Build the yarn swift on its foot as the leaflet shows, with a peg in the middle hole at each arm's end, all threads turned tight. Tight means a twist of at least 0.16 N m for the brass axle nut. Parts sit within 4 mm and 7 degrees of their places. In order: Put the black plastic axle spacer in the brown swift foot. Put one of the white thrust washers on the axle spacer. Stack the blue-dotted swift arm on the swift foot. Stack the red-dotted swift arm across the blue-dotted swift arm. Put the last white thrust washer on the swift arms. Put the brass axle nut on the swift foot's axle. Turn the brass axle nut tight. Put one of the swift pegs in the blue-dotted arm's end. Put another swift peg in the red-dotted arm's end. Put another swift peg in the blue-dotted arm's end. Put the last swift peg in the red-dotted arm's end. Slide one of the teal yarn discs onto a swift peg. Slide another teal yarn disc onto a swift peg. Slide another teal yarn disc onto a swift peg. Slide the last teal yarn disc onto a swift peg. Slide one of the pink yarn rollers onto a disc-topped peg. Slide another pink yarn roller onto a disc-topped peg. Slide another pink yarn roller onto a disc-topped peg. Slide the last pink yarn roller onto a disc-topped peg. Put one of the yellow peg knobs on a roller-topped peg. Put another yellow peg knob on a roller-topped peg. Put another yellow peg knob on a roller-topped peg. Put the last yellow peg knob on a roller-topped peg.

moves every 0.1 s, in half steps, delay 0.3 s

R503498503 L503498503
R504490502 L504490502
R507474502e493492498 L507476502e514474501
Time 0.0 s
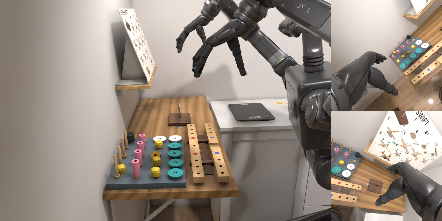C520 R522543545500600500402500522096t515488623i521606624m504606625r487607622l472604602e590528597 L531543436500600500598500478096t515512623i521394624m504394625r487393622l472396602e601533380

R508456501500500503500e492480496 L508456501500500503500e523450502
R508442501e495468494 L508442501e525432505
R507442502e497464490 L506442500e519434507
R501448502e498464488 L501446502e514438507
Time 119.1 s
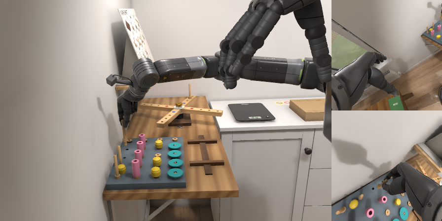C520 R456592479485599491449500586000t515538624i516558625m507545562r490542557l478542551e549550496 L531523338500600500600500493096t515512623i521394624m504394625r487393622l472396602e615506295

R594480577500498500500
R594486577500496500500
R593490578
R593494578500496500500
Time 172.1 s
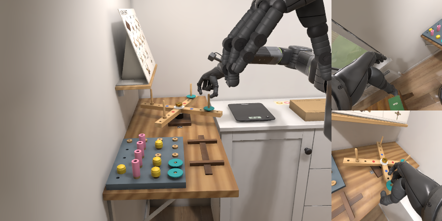C520 R532593537478597486446499584036t515512612i515582614m506543574r490541566l479539559e630557552 L532522339500600500600500493096t515512623i521394624m504394625r487393622l472396602e615506295

R449520388500490500500
R451524390499490498500
R451522390499490498500
R451524387500490500500
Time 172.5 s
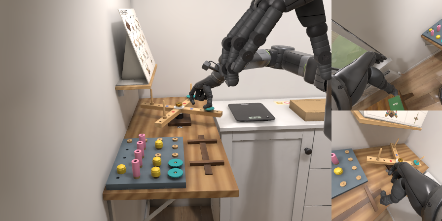C520 R524597518479597485442499581036t515512612i515582614m506543574r490541566l479539560e616556551 L532522339500600500600500493096t515512623i521394624m504394625r487393622l472396602e615505295

R451524387500490500500e392500453
R451526390498490501500e399500446
R452526391498490501500
R452528391500490500500
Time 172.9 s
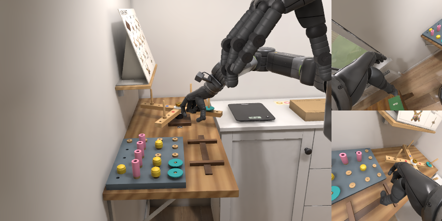C520 R514602496480597484436500577036t515512612i515582614m506543574r490541566l479539560e594556545 L532522338500600500600500493096t515512623i521394624m504394625r487393622l472396602e615506295

R456534396500492500500
R459536406500494500500
R465540419498494501500
R476538447
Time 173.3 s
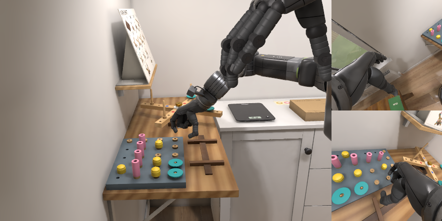C520 R505608474482597482431500573036t515512612i515582614m506543574r490541566l479539560e575557533 L532523338500600500600500493096t515512623i521394624m504394625r487393622l472396602e615505295

R488534471
R498520491
R502506499500498500500
hold
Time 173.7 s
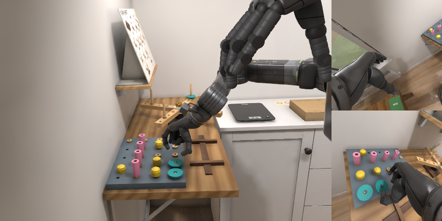C520 R498616459482597482429500571036t515512612i515582614m506543574r490541566l479539560e562562520 L532523338500600500600500493096t515512623i521394624m504394625r487393622l472396602e615505295

hold
hold
hold
hold
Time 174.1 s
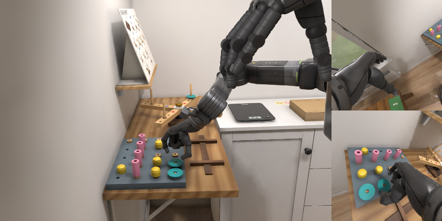C520 R498617459482597481428500570036t515512612i515582614m506543574r490541566l479539560e562563520 L532523338500600500600500493096t515512623i521394624m504394625r487393622l472396602e615505295

R501498504
R502498506
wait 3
R502518499
R502536499
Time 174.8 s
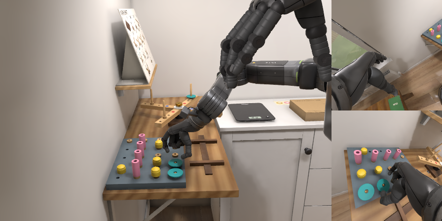C520 R498617459482597481428500570036t515512612i515582614m506543574r490541566l479539560e562562520 L532523338500600500600500493096t515512623i521394624m504394625r487393622l472396602e615505295

R503546500
R501536502t500503496i500497496
R501522502t501505495i501495494
R501510502t501505495
Ri501496497
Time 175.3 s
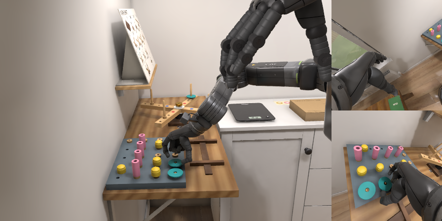C520 R499624459482597482428500570036t515512612i515582614m506543574r490541566l479539560e562566520 L532523338500600500600500493096t515512623i521394624m504394625r487393622l472396602e615505295

Rt501504498i501496499
Rt500501500i499500500
Rt500504500i500498500m500500498r500500499l500501498
Rm500500497r500500497l501500497
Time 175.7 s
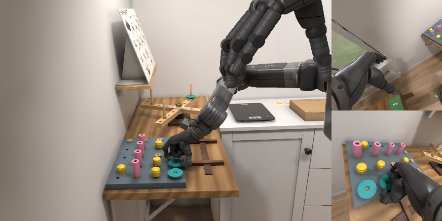C520 R499626459482597481428500570029t516517607i516577608m506543574r490541566l479539560e562567519 L532523338500600500600500493096t515512623i521394624m504394625r487393622l472396602e615505295

Rt500505499i501496499m500500497
R501498502m500500497r500500497l500500497
R501482502m500500497r500500497
R501462504500502500500t500505499i500495499m500500497
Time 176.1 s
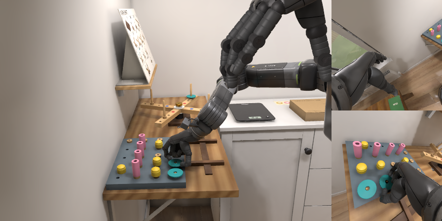C520 R499626459482597481428500570027t516518607i516577608m506543573r490541565l479539558e562567519 L532523338500600500600500493096t515512623i521394624m504394625r487393622l472396602e615505295

R498442520500504500500t500506498i500494498m500500497r500500497l500501498
R495434541500508500500
R493434569500510500500t500507498i501493498m500500497r500501497l501501498
R491438589500514500500
